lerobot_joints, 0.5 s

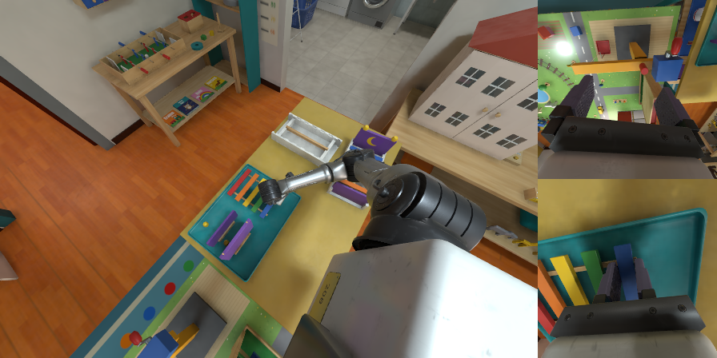R joints 8 45 -47 113 -156 98 141, 320 -308 26, -1 -31 -95, -100 3 0, 24. L joints 11 78 -10 134 -99 94 29, 349 383 329, 8 -5 -100, -28 -96 2, 94. Torso joints 428. Base. Head -57 64. Camera 194 -51 796, 24 -36 -90, -84 -55 0
{"right_j1.pos": 8.0, "right_j2.pos": 45.4, "right_j3.pos": -47.2, "right_j4.pos": 113.3, "right_j5.pos": -155.6, "right_j6.pos": 97.7, "right_j7.pos": 141.1, "right_grip.pos": 26, "left_j1.pos": 11.5, "left_j2.pos": 77.9, "left_j3.pos": -9.7, "left_j4.pos": 133.9, "left_j5.pos": -98.7, "left_j6.pos": 94.3, "left_j7.pos": 29.1, "left_grip.pos": 100, "t1.pos": 428.0, "forward.pos": 0.0, "left.pos": 0.0, "turn_left.pos": 0.0, "pan.pos": -56.9, "tilt.pos": 64.4}

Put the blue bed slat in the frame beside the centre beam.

{"right_j1.pos": 8.0, "right_j2.pos": 46.1, "right_j3.pos": -46.7, "right_j4.pos": 114.6, "right_j5.pos": -154.9, "right_j6.pos": 98.6, "right_j7.pos": 141.2, "right_grip.pos": 0, "left_j1.pos": 11.6, "left_j2.pos": 77.8, "left_j3.pos": -9.7, "left_j4.pos": 133.9, "left_j5.pos": -98.7, "left_j6.pos": 94.4, "left_j7.pos": 29.1, "left_grip.pos": 100, "t1.pos": 428.1, "forward.pos": 0.1, "left.pos": 0.0, "turn_left.pos": 0.0, "pan.pos": -56.8, "tilt.pos": 64.4}
